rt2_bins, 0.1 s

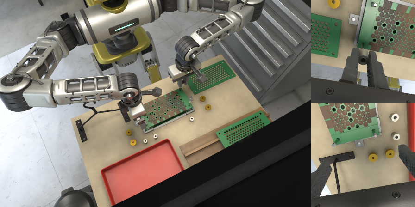R 383 -87 122, 0 0 -100, 100 -1 0, 110. L 337 132 112, 0 0 -100, 0 -100 0, 15. Base. Camera 705 -120 850, -41 14 -90, 43 90 -5

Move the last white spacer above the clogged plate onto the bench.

0 127 142 127 128 129 128 1 146 132 130 128 128 128 255 128 128 128
